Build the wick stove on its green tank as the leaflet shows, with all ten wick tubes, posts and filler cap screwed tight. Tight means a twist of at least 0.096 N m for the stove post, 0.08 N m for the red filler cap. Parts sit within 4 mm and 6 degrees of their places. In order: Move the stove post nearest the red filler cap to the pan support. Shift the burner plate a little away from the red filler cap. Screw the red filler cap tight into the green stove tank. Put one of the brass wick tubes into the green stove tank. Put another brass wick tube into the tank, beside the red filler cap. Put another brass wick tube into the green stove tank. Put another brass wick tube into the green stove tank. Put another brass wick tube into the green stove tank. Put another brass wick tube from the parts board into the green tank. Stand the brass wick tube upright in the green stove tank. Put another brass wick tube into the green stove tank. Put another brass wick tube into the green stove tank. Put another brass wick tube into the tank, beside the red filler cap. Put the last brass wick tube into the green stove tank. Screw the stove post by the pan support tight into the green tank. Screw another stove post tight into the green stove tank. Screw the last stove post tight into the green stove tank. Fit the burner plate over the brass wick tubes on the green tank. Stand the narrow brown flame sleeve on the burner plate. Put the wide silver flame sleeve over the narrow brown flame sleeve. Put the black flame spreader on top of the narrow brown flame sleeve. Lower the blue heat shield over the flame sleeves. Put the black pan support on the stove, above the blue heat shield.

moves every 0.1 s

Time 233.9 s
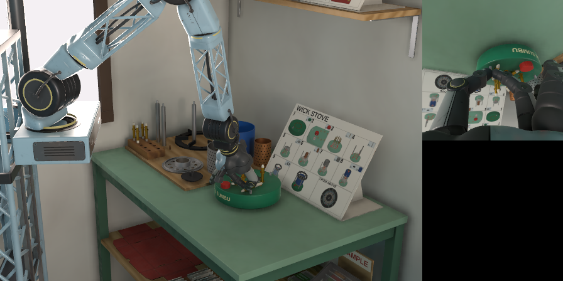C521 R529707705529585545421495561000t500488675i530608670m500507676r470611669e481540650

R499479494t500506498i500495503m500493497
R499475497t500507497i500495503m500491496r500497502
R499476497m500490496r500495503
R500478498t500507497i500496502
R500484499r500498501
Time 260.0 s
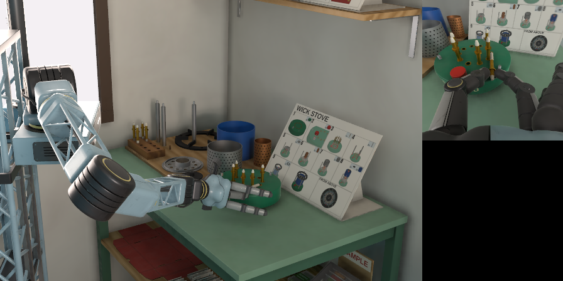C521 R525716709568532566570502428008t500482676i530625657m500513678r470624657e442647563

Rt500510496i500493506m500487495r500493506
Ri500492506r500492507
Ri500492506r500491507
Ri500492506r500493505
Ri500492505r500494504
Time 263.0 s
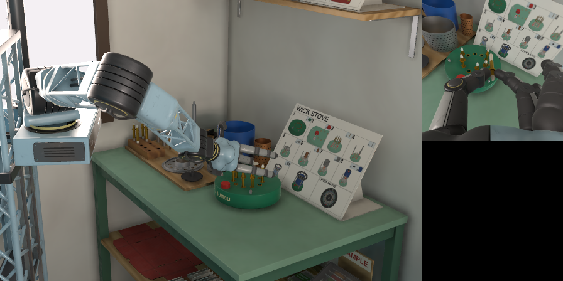C521 R528689705555550567582481447006t500484676i530606671m500513678r470605671e453590571

R501486501488492502500t500504498i500498501m500493497r500499501
R502486501489493503500t500503499i500497502m500494498r500498502
R502486501490495504500
R503487502490496505500t500504499m500493498
R503488502489496506500i500499501m500495498r500498501
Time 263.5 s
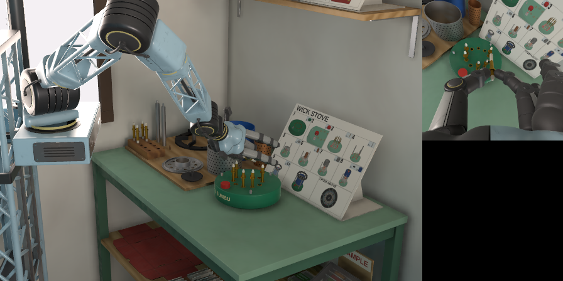C521 R528682706544566561589478460006t500484676i530603672m500512678r470603672e457558590

R503488503489497508500t500505498m500493497
R504488504490498510500t500506498i500497501m500492497r500497501
R505490506490500511500t500507497i500496502m500491496r500496502
R506492506490501512500i500496502m500489496r500495502
R507493508490502513500t500508497i500496502m500488495r500496502e506465564
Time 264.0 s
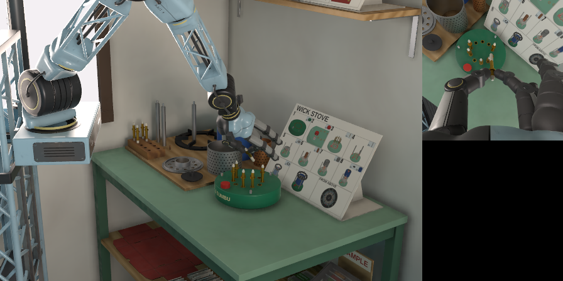C521 R530677708528583548593489464005t500484676i530599675m500512677r470598675e458533619

R507494508490502512500i500496502r500497502e507473560
R507496508489501510500m500488495r500498501e507480555
R507498509489501509500i500498501r500498501e507486551
R507498510489501508500e507490549
R507499510489500507500e508494545
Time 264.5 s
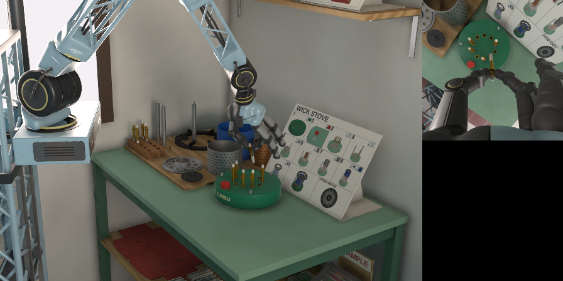C521 R533676712515593533593498463005t500484676i530595676m500512677r470595676e462523646

R508499511488501507500e509497544
R509500513487502506500e510500544
R509500515486502505500e510502542
R509500517484503504500e512506542
R511501518483504504500e514509543
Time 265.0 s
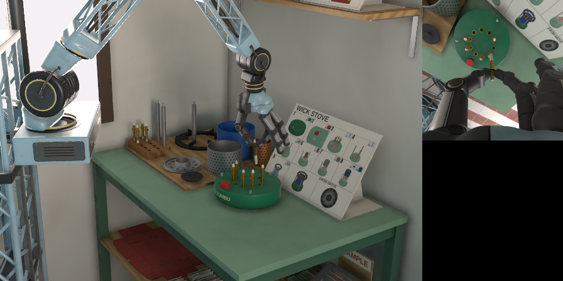C521 R538675720505600507591498459005t500484676i530595676m500512677r470595676e467524667

R511504519484505503500e515512545
R510506518485506502500e514514544
R509508516487507502500
R508510514489508502500
R507515511492508505500
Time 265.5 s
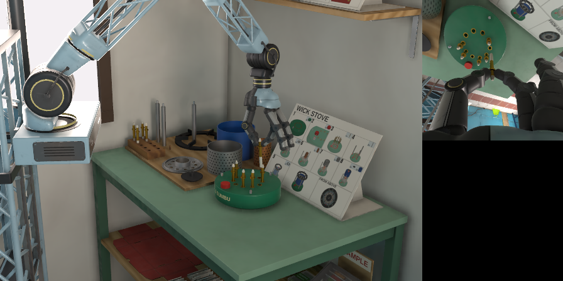C521 R543679728499599483585492448005t500484676i530595676m500512677r470595676e474531688

R505517508495508507500
R504520504498505505500
R502520502
R499519501t500506498i500499500m500490496
R499517500t500504499i500500499m500494498r500501500
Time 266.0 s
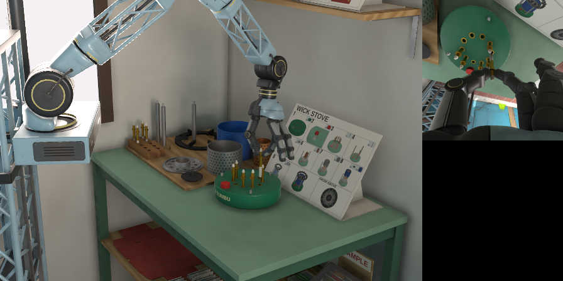C521 R544688730491598480582496443005t500484676i530595676m500512677r470595676e482541694

R499514499t500503499i500505498m500495498r500505498
R499508499i500508496r500507497
R499503499i500508496r500507496
R500501499i500506497r500506496
hold
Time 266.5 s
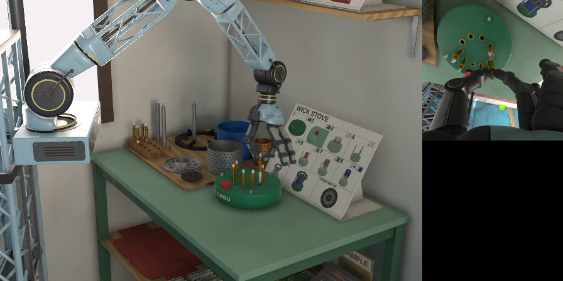C521 R544692730492598481582496444006t500484676i530604672m500513678r470604672e483543694

Ri500503498m500495498r500504498
hold
R500501498499500501500i500502499r500502499
R500503497498500501500
R500504498
R499503499
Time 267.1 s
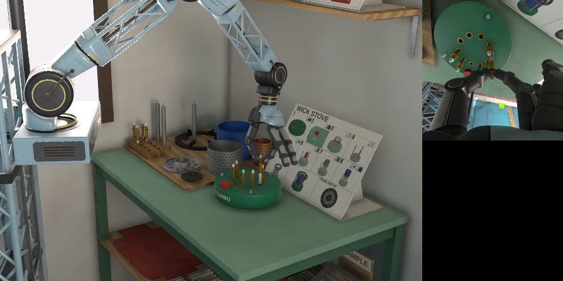C521 R544693729491597479582496444006t500484676i530607670m500513678r470607670e484544695

hold
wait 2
R500500500
R500501500
R500503500
R500504500
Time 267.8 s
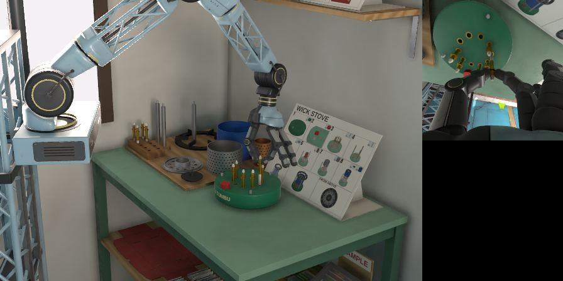C521 R544694729491597479582496444006t500484676i530607670m500513678r470607670e484545695

R500503500
hold
hold
R500507500
R500515500
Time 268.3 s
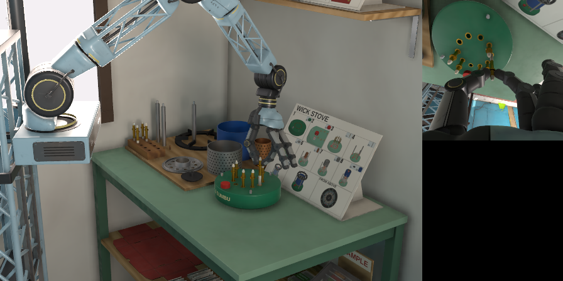C521 R544696729491597479582496444006t500484676i530607670m500513678r470607670e485546696

R500519500
R500519501t500502499m500496499e509513501
R500515500500500500500t500501500m500499500
R500511500t500499500m500501500
R500506500
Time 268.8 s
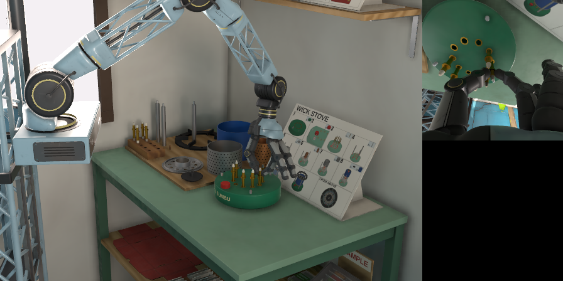C521 R544705729490597479582496444007t500483676i530607670m500513678r470607670e489551697

Rt500499500
Rt500498500m500501500
Rt500496500m500503500
Rt500494500m500505500
hold
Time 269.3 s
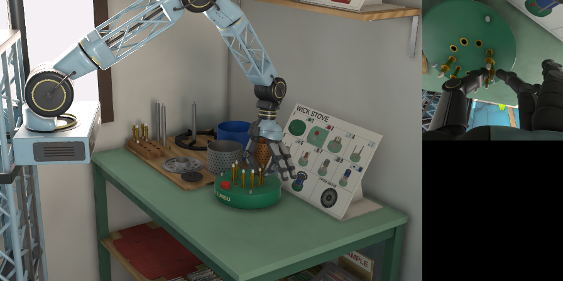C521 R544706729491597479582496444016t500478676i530607670m500517678r470607670e489552697

Rt500498500i500508495r500508495
Ri500512491r500512491
Rt500501500i500513490r500513490
Rt500503500i500511491m500498500r500511491
Rt500506500m500495500
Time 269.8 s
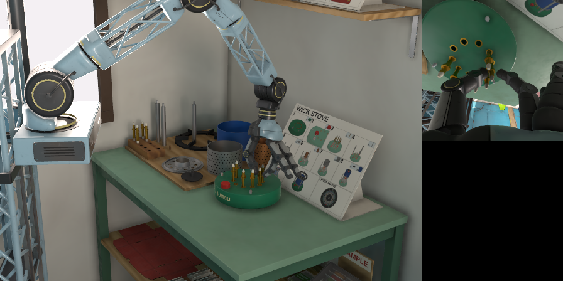C521 R544706729491597479582496444016t500479676i530623659m500518678r470623659e489552697

Rt500506500
Rt500506500m500495500
Rt500504498i500499501m500495498r500499501
Rt500504498i500496503m500492497r500494505
Ri500495505r500493506
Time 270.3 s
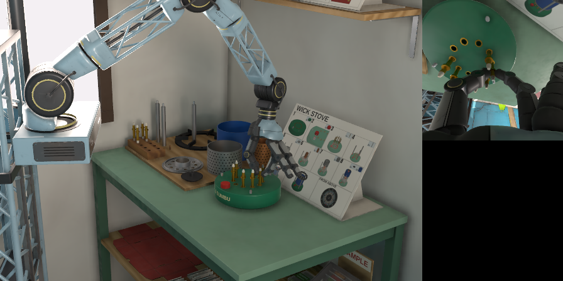C521 R544706729491597479582496444007t500484676i530622660m500514678r470621660e489552697

R499497500t500505498i500494505m500492497r500492506
R499496499t500504499i500495504m500495498
R499499499t500501500i500500499m500498500r500501499
R500503500t500499500i500504497m500501500r500505496
R500503500m500501500r500505496
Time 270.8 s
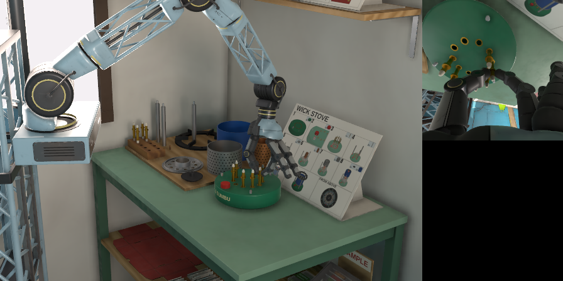C521 R544705729491597479582496444008t500483676i530621660m500514678r470619662e489551697

Rt500499500m500502500
Rt500498500
Rt500496500m500504500
R500502500t500495500m500504500
Rt500496500
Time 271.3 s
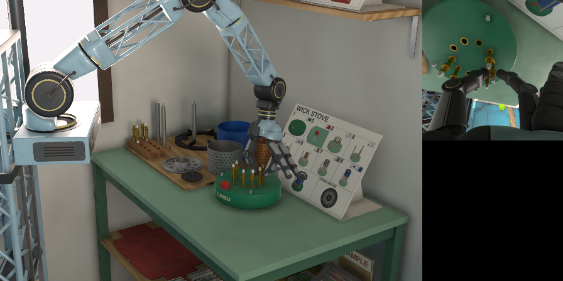C521 R544706729491597479582496444016t500479676i530622660m500518678r470620660e489551697

Rt500498500r500501500
Ri500501499r500503498
R500498500i500502498
R500490500r500501498
R499480500i500504497r500502498
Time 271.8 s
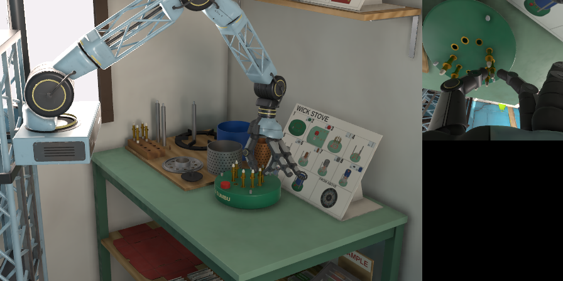C521 R544703729491597479582496444018t500478676i530621660m500519678r470621660e488550697

R498467501i500504496r500504496
R496457503500501500500i500502498r500503497
R489453510500503501500i500501499r500505496e479473496
R481457518500506501500r500503497e478474500
R473468527500508500500r500505496e479478507
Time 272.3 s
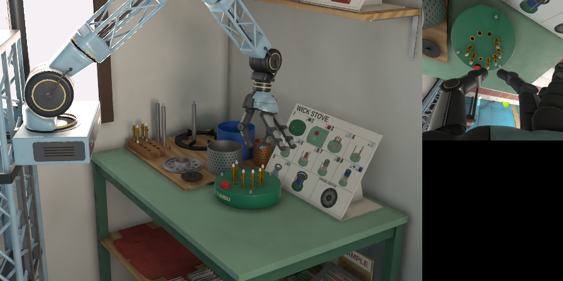C521 R539683733490597480580496440018t500478676i530624657m500519678r470622660e478537695

R466478534500510500500
R463489537500511500500r500503497
R462497538500511500500r500501499
R462502538501511500500
R462503538501511500500
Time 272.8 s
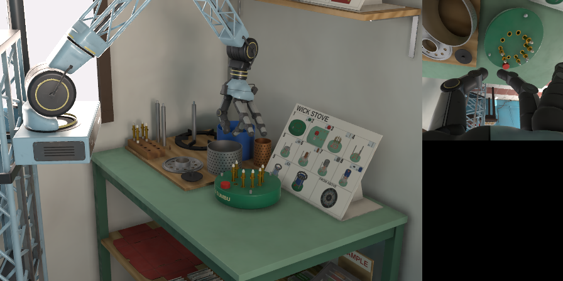C521 R517677754487598483564495424018t500478676i530624657m500519678r470625657e468530705

R461503537501511500500e490498518
R461504538501511500500
R462505538501511500500
R462504538500511500500
R461504538500511500500
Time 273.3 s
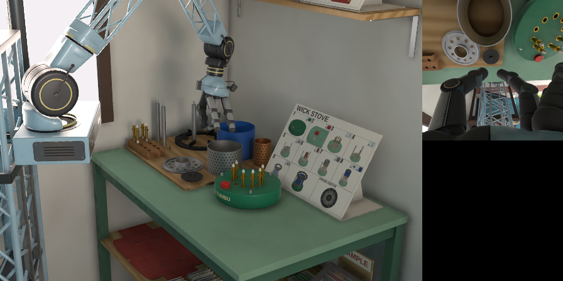C521 R496680775485598486547494412018t500478676i530624657m500519678r470625657e461529716

R462504538501511499500
R462504537501510499500e488501520
R462504537501510500500
R462504538501511500500
R461504538501511499500
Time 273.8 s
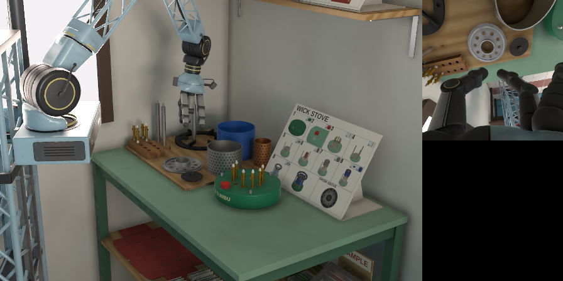C521 R475682795484598490527495404018t500478676i530624657m500519678r470625657e453530729

R461503538501511499500
R462503537500511499500
R462504537500511500500
R461504538501511500500e484506522
R462504538501511499500e483507522
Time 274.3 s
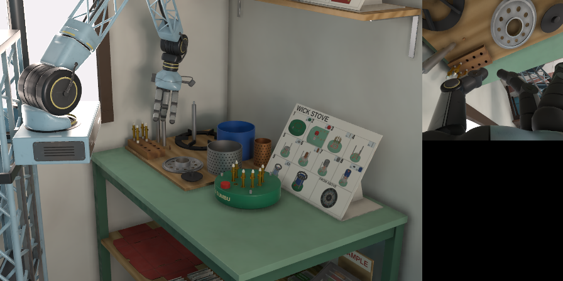C521 R454684816484598493506494400018t500478676i530624657m500519678r470625657e443532742

R462504537500511499500e481507523
R461504538500511499500
R462503537501510499500
R467504532501509499500
R472503527500508500500
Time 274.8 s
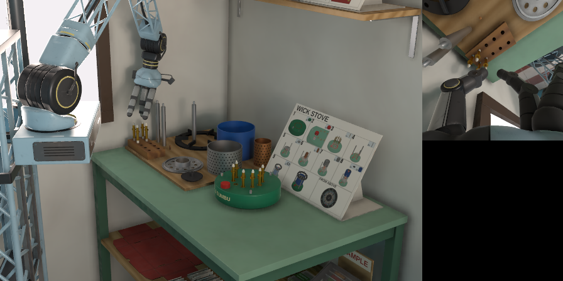C521 R434687835485599496487494401018t500478676i530624657m500519678r470625657e431537755

R475504525500507500500e473506520
R475508524501507499500e462507524
R475513523501507499500e459510525
R484516515e469512521
R494516506500502500500e481511514
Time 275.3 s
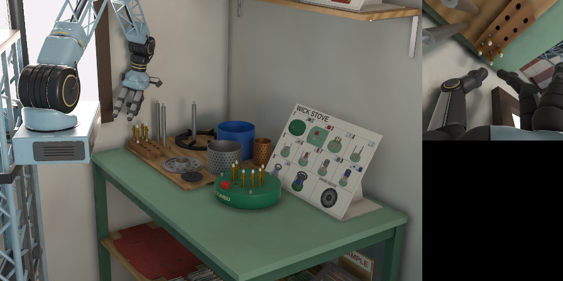C521 R422693846485599497477494403018t500478676i530624657m500519678r470625657e414542767

R499510501e492506507
R500503500
hold
hold
R500506500e494503504
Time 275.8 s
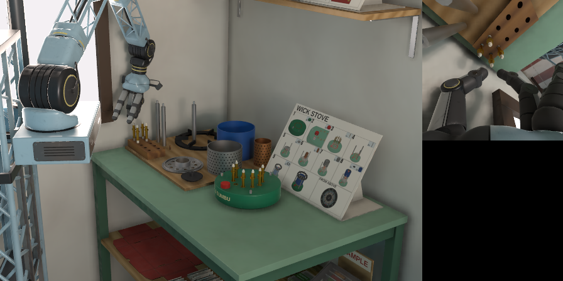C521 R423695846485599498476494403018t500478676i530625657m500519678r470625657e412544769

R500513499e489507508
R500518499e488510510
R501519499t500501500m500499500e488511511
R501517500t500505500m500496500e490511510
R500514500e493509507
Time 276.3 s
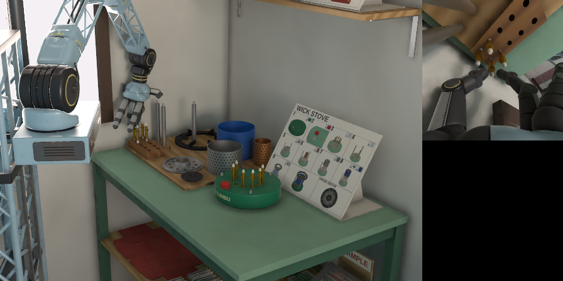C521 R423704846485599497476494403014t500480676i530624657m500517678r470625657e406549774

R499507500t500505500m500496500e496504503
R500502499t500501500m500499500e498500501
Rt500503499i500498502m500495498r500498502e500499500
R500499500t500506498i500493506m500490497r500494505
R500491500t500508497i500493506m500487495r500493506e492495497
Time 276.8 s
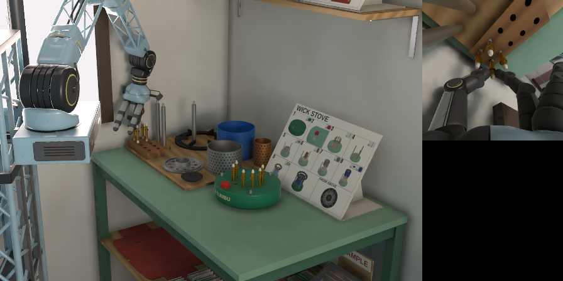C521 R423705846485599498476494403006t500484675i530621661m500513677r470621660e405550775

R500480499i500492506m500489496r500493506e483490495
R499468499t500508497i500492506r500492506e480483491
R500460500i500492506r500492506
R502457498500499499500i500492505r500492506
R504456496i500492505r500492505
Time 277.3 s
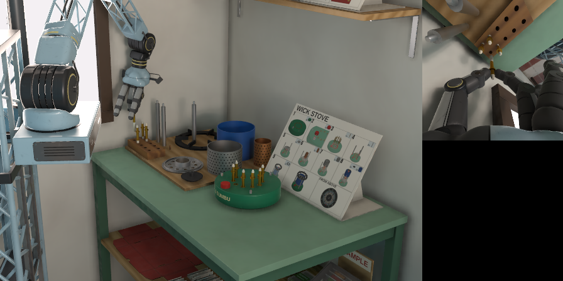C521 R423686845486599498476495403005t500484675i530608669m500513677r470610669e398541769

R505456493500498500500i500492505m500489496r500494504
R510458490499496500500i500492505r500497502
R517462485499494500500r500497502
R522466480500492501500r500498501
R530475472500490501500
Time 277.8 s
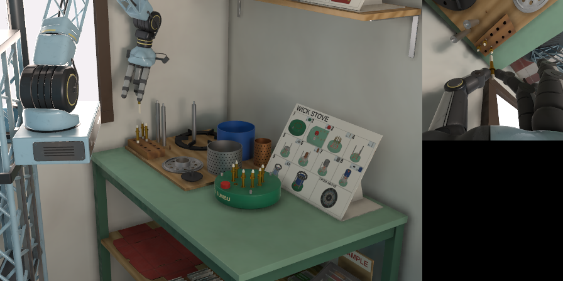C521 R432665837485599497487495401005t500484675i530600675m500513677r470604673e400528757

R536485467499488500500
R539496465499487500500r500498501
R539504464499486500500
R540508463499486500500
R539509463500487500500
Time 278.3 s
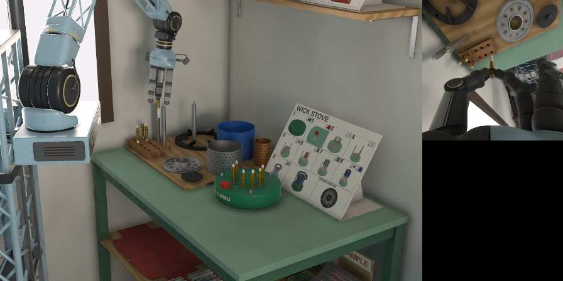C521 R453665818487599493512495401005t500484675i530599675m500513677r470602673e410524749

R539510464500487500500r500498501
R539510464499487499500
R539509464499487499500
R539509464500486500500
R540509463500486500500
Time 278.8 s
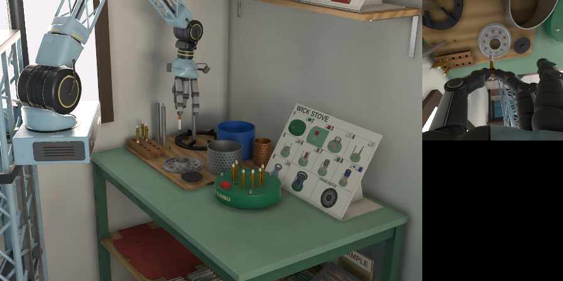C521 R475670799489599490537495407005t500484675i530599675m500513677r470601674e423523744

R539509463500487499500
R538509464500487499500
R538509464500487499500
R539510464500487500500
R539510464499487500500
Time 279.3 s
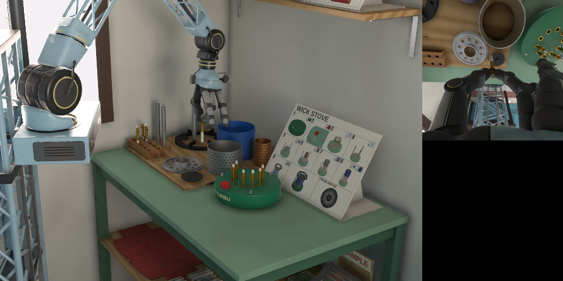C521 R496676779491599488559495420005t500484675i530599675m500513677r470601674e436525738

R539509464499487499500
R539508463500487499500
R539509463500487499500
R539510463500487499500
R538510465500487500500
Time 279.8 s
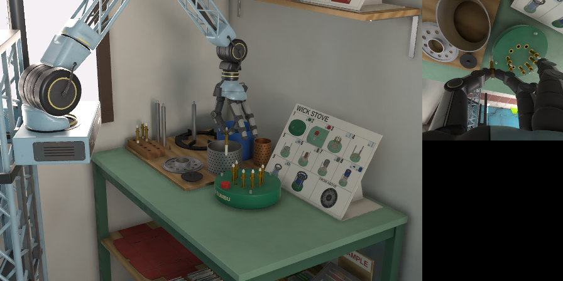C521 R518681760495599486577495437005t500484675i530599675m500513677r470601674e449529731

R537511466500487500500
R531515470500489499500
R523519478500492499500
R513519488500496499500
R505518496
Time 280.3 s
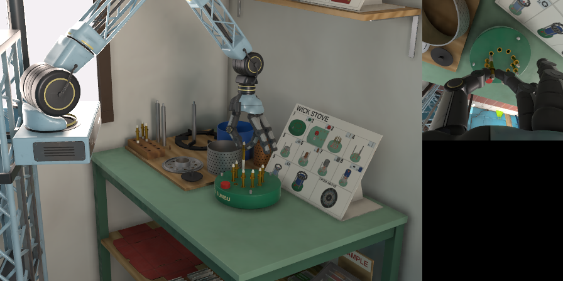C521 R531690748497599485586495449005t500484675i530599675m500513677r470601674e461535727

R500511500
hold
hold
hold
R501501500
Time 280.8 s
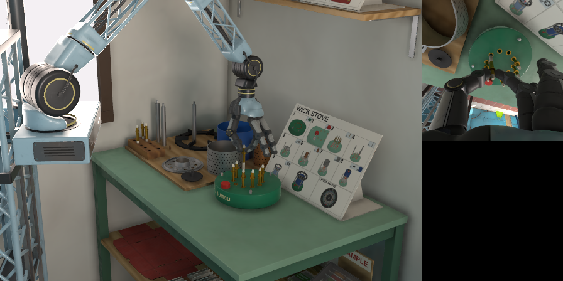C521 R531692748498599485586494449005t500484675i530599675m500513677r470601674e462536728

R501504499
R501506499
R500508500
R500511500
R499515500
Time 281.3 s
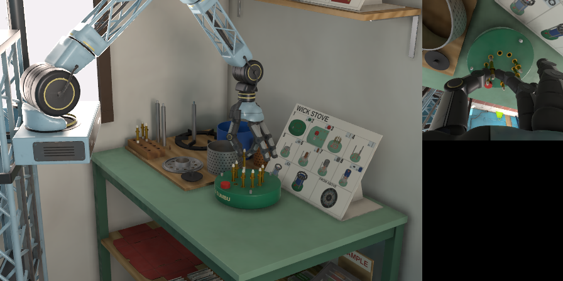C521 R531697748498599485586494449005t500484675i530599675m500513677r470601674e464539729

R499519500
R500520500t500506498m500492497r500499500
R500517500t500502499m500497499
R500511500t500499500m500501500r500501500
R499505500
